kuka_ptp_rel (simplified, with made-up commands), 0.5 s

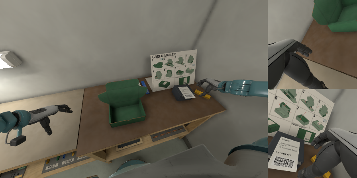R joints 35 104 -67 106 23 -16 100, 403 -571 136, 24 11 -96, 86 -49 16, 74, tips 15 2 125, 21 91 125, 4 91 125. L joints 67 80 -78 126 67 -44 17, 414 281 147, 0 0 -100, -82 57 0, 96, tips 15 13 123, 21 -106 124, 4 -106 125. Torso joints 350. Base. Head -16 47. Camera 130 -22 586, 66 -19 -73, -27 -96 0

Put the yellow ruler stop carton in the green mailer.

R: PTP_REL {A1 -16.23, A2 -12.83, A3 26.41, A4 -19.67, A5 27.91, A6 -17.67, A7 -28.01}
R: GRIP(74.0)
L: PTP_REL {A1 0.09, A2 0.05, A3 0.07, A4 0.09, A5 0.10, A6 -0.10, A7 -0.01}
